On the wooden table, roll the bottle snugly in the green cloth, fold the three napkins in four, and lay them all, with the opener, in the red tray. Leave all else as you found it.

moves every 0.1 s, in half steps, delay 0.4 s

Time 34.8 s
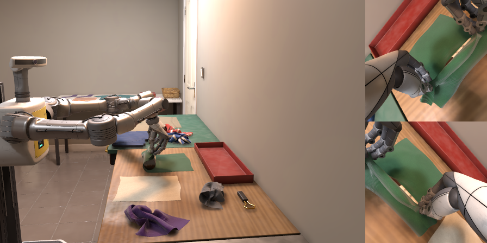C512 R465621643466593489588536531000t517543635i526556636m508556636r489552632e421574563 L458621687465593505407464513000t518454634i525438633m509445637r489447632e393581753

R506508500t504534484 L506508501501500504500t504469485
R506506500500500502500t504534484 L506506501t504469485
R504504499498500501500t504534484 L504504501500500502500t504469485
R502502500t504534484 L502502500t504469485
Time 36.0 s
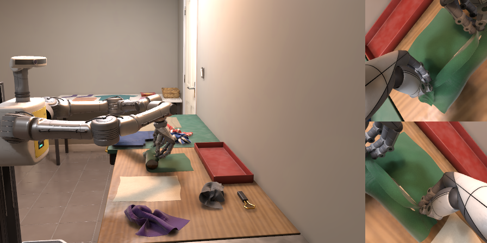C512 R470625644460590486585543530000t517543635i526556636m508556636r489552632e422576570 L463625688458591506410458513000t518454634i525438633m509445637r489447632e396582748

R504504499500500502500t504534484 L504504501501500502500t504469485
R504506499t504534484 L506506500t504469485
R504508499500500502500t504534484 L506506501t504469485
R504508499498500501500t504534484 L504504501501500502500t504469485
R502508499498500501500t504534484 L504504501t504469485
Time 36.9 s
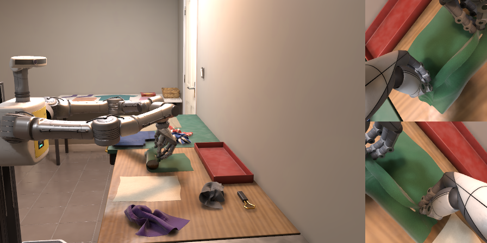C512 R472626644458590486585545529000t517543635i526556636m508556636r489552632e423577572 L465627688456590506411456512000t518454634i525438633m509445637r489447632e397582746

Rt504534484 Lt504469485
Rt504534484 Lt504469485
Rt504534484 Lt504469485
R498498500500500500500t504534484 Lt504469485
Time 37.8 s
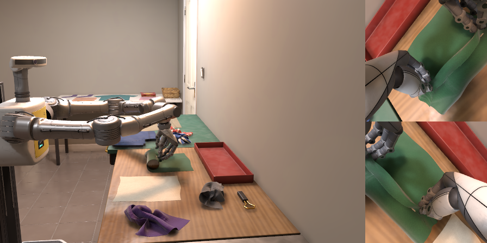C512 R473627644456589486584546529000t517543635i526556636m508556636r489552632e423577574 L466628688455589507412455512000t518454634i525438633m509445637r489447632e398583745

Rt504534484 Lt504469485
Rt504534484 Lt504469485
Rt504534484 Lt504469485
R497500497t504532485i495480491m498489494 Lt503471486i498510496m497513493r500499500
R497506497t502519492i497491496m498498497r499507501 Lt501484492i499504498m498504496r500493500
R497508497499498498500t499497498i500508500m499510499r499516500 Lt498506498i500494501m498490498r500485501
R499508498t497484499i500516500m499516499r500519500 Lt497518500i500489502m498485499r500484500
R499508498499500498500t497482500i500517500m500516500r500514500 L500498500t496521501i500490502m498487499r500490499
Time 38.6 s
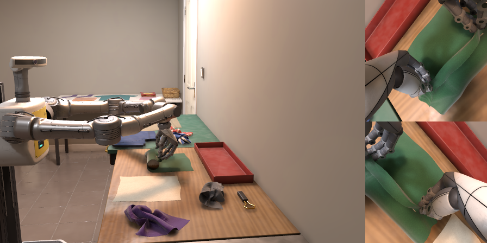C512 R473627644456589486584546529000t517543635i526556636m508556636r489552632e423577574 L466628688455589507412455512000t518454634i525438633m509445637r489447632e398583745

R500504500t497482501i500511499m500509500r500508500 L502498499t498514501m499490500r500493499
R500500500500500498500t498489500m500502500 L502498499499500498500t499504500i500498500
R502500500501500496500t499493500 L504498501
R504500501501500496500 L504498501499500498500
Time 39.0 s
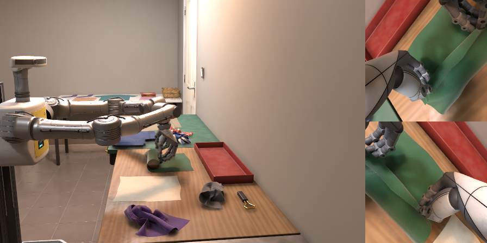C512 R473628644457589485584546529008t517541633i525563636m506566635r488566632e423577574 L466628688455589507412455512010t517460633i525432634m508436635r489433632e398583745

R506500501501498496500t500501500i500499500 L506498500
R508500500501498494500t501505500 L508500502499500496500
R508500500501500494500t501506500 L508498502500500494500
R510500500504500493500 L510498500500500494500
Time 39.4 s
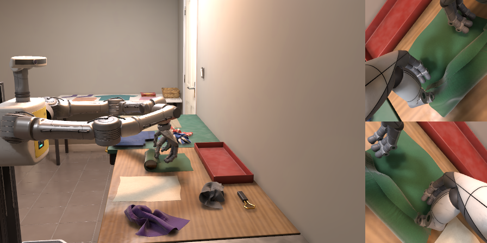C512 R474629644458590485585544529036t514522634i525574635m506574635r488574632e423577574 L467628688456590506411456512031t515473634i525426635m507426635r489426631e398583745

R512498501504500491500 L514498501500500492500
R516498500505500489500t500501500 L516500502499500487500
R518498502505500487500 L518500502498500485500
R516498502503500488500 L516498504497500487500
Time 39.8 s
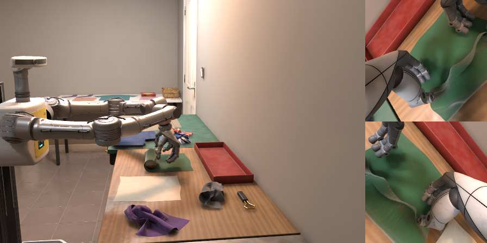C512 R476629644461591485586541530032t514525634i525573635m506574635r488574632e423577574 L469628689459591506410458513031t515473634i525426635m507426635r489426631e398583745

L508498502
R500500500
R498500500502500499500
R498498500
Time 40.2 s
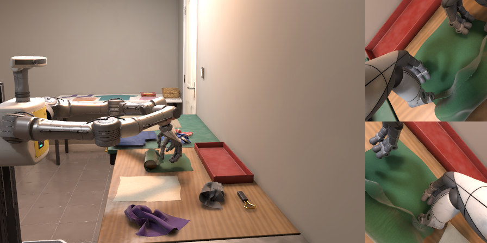C512 R481629645469594489589533531030t515527634i525573635m506574635r488574632e423578572 L474629689466594505407466513031t515473634i525426635m507426635r489426631e397584745

hold
hold
R496484501501502496500t500497500i500504500m500503500r500503500 L495484503501500496500
R493468502502504492500t499494500i500507500m500507500r500507500 L494466507500504494500
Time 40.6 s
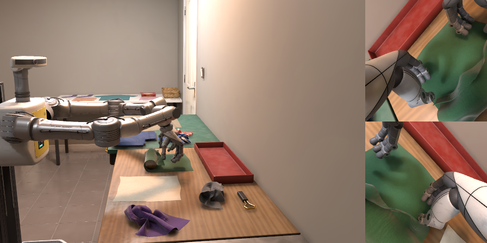C512 R482630645472595489590530532030t515527634i525573635m506574635r488574632e423578572 L475629689469595504406469514031t515473634i525426635m507426635r489426631e397585746

R489450503503504488500t499491500i500510500m500510500r500510500 L489450512500508492500
R484444504506506485500t498490500i500510500m500511500r500511499 L484444516499510489500
R480452505506506483500t498489500i500510500m500511500r500511499 L480444522499514489500
R479464503507506481500t498489500i500510500m500510500r500510500 L479448528499516489500
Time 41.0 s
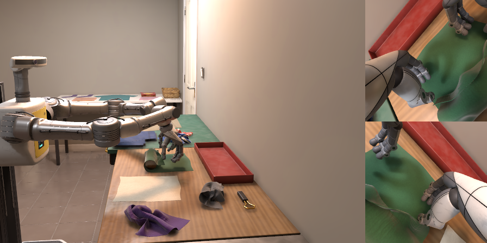C512 R482628645473596490590529531032t515527634i525574635m506574635r488575632e423577571 L475628690470595504406470513031t515473634i525426635m507426635r489426631e397584746

R472474503507506479500t498489500i500511500m500510500r500510500 L475454533497518489500
R464482503505506479500t498489500i500511500m500510500r500510500 L470456536497520489500
R454486503506506477500t498490500i500511500m500511500r500511500 L465460543495524488500
R446488503506506475500t498490500i500509501m500511500r501510500 L461462550494526490500e449490555
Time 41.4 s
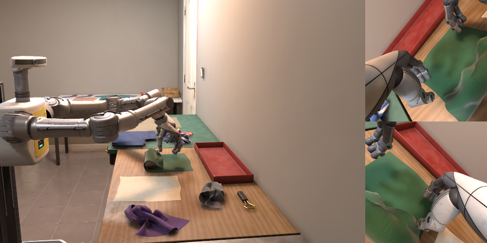C512 R480618647483598494594518528057t513515634i525587635m506588635r488588631e422572566 L473616693478597506405477521031t515473634i525426635m507426635r489426631e393580753

R440490501507506473500t498490499i500510500m500511500r501510500e497496489 L457464557494528490500e445488554
R434492500507506473500t499493499r500508500e495500480 L454468561494530490500e440492551
R430496499507504473500i500504499e497504489 L454474561494530492500
R435498498504504474500e499500496 L457480557494530492500
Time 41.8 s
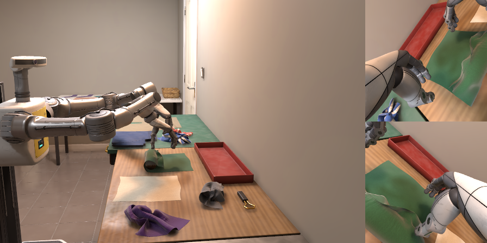C512 R473614648501600500597500524085t510500634i525602635m506601635r488602631e420568559 L467607702488599506408487537031t515473634i525426635m507426635r489426631e385578764

R445498499503504480500 L463486549495524495500
R459498500503504486500 L472490536497518497500
R478502499502502492500 L485494519498510500500
hold
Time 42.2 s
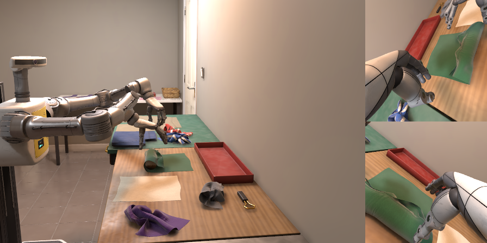C512 R460612649522597504595477519104t509490633i525612635m506612636r489613631e418567554 L458600715497600503418496556031t515473634i525426635m507426635r489426631e371576776

R499500498 L499498498500500500500
hold
L499496498
Rt501510503i500507497m500504500
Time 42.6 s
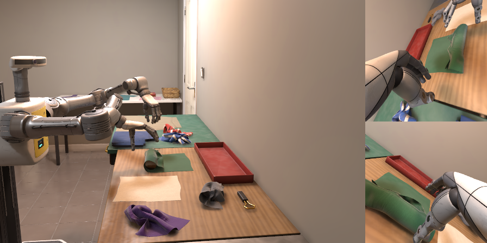C512 R452612649534594506592465516104t509490633i525613635m506612636r488614631e418567554 L452598723500600500426500568031t515473634i525426635m507426635r489426631e362575782

Rt508549504i501522489m500519497r499508497 L499498498
Rt515584491i503531481m499534490r497518493
Rt518594468i504535472m498541479r495529486
Rt513564468i502521481m498527483r494528482
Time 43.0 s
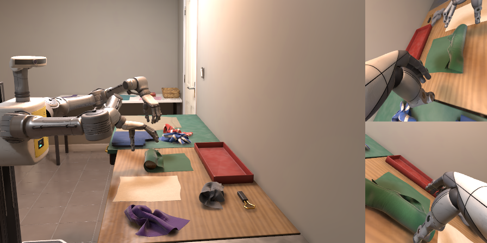C512 R452612649534594506592465516104t509490633i525613635m506612636r488614631e419567554 L453598723500600500426500568031t515473634i525426635m507426635r489426631e362575782

Rm499513490r496518487
Rt503512488m500506494r498510491
Rm500505495r499507493
R499500498m500504496
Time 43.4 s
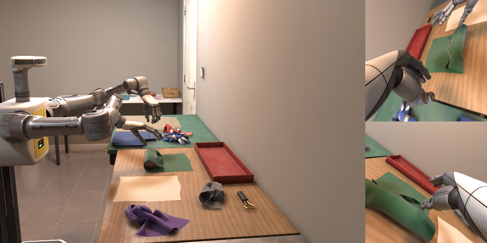C512 R452612649534594506592466516059t522571627i528643618m506648625r485633624e419567554 L453598723500600500426500568031t515473634i525426635m507426635r489426631e362575782

R500508498500500498500
R501518496501500494500i501504496
R503526497502500490500
R505532497501502488500i501503496
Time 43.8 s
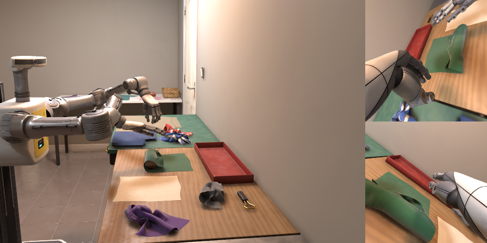C512 R452612649534594506592466516038t530603602i528651610m505663612r481654608e419567554 L453598723500600500426500568031t515473634i525426635m507426635r489426631e362575782

R505536497501502488500i500503496
R503536497503502488500i500501499
R499536496503502488500
R497536497502502490500i500499501
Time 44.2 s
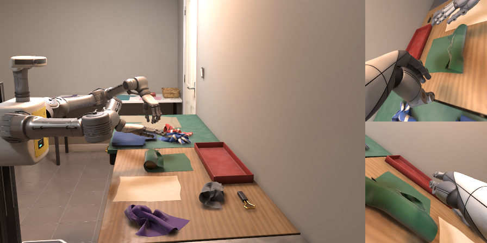C512 R453616649538592507591462516039t530604601i529654607m505666610r481656605e419570554 L453598723500600500426500568031t515473634i525426635m507426635r489426631e362575782

R496536499502502490500i500501498
R498536500502502490500
R498528500500502492500i500501498
R497520497i500502497e502508507
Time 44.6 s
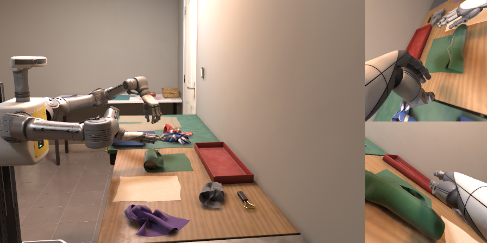C512 R454624648546589507588454514040t530604601i529656604m505666610r481656605e419576555 L453598723500600500426500568031t515473634i525426635m507426635r489426631e362575782

R497510497500500498500e500498506
Ri500503497
hold
Ri500503496
